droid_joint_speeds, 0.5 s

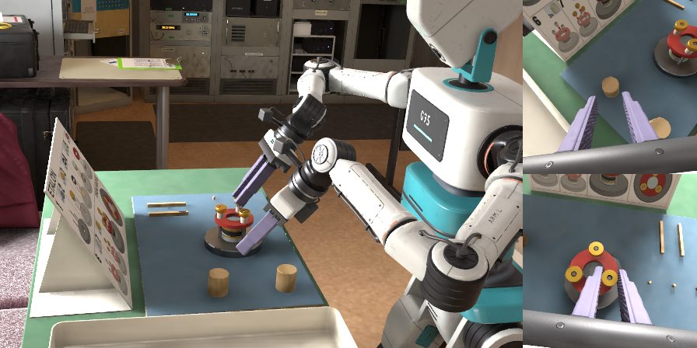R joints 84 51 -90 127 -130 79 76, 496 -170 120, 57 4 -82, 7 -100 0, 25. L joints 67 46 -63 120 -118 76 34, 509 105 151, 47 -33 -82, -57 -82 0, 41. Torso joints 357. Base. Camera 689 1236 766, -16 -91 -38, -99 14 7

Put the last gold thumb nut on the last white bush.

[0.00, 0.00, 0.00, 0.00, 0.00, 0.00, 0.00, 0.69, 0.00, 0.00, 0.00, 0.00, 0.00, 0.00, 0.00, 0.68, 0.000, 0.000, 0.000, 0.000]
